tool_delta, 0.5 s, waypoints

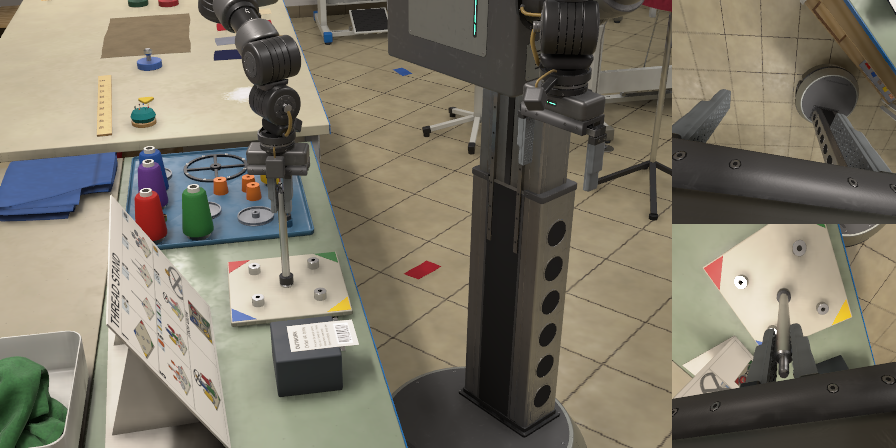R -130 793 1578, 0 100 0, 99 0 -10, 15. L 302 572 1232, 0 100 0, -61 0 79, 110. Base. Camera 984, -2 47 88, 100 3 0

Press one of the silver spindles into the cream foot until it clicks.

R500500485500500501523 L500500500 B500500500
